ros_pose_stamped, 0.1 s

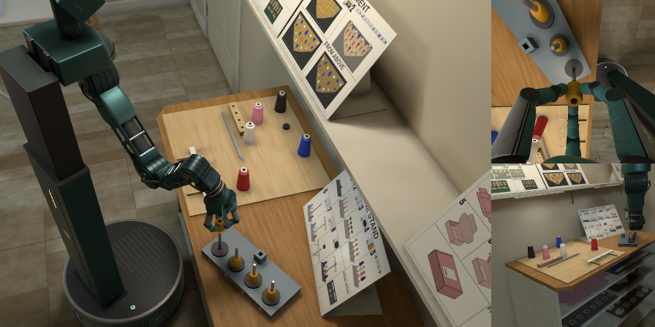R 144 -500 175, 0 0 -100, -53 85 0, 22, tips 0 -18 152, 17 10 152, -17 10 152. Base. Camera -442 -1184 1440, 48 48 -74, 74 -68 4
pose: {position: {x: 0.1444, y: -0.4998, z: 0.1750}, orientation: {x: -0.277, y: 0.961, z: -0.001, w: 0.000}}
gripper: {position: 0.0224}
thumb: {thumb_x: 0.0000, thumb_y: -0.0183, thumb_z: 0.1517}
index: {index_x: 0.0174, index_y: 0.0100, index_z: 0.1521}
middle: {middle_x: -0.0174, middle_y: 0.0101, middle_z: 0.1516}
base: {forward: 0.0000, left: 0.0000, turn_left: 0.000}

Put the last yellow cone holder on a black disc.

pose: {position: {x: 0.1433, y: -0.5000, z: 0.1608}, orientation: {x: -0.276, y: 0.961, z: -0.001, w: -0.004}}
gripper: {position: 0.0074}
thumb: {thumb_x: 0.0000, thumb_y: -0.0066, thumb_z: 0.1460}
index: {index_x: 0.0014, index_y: 0.0000, index_z: 0.1432}
middle: {middle_x: -0.0024, middle_y: 0.0031, middle_z: 0.1436}
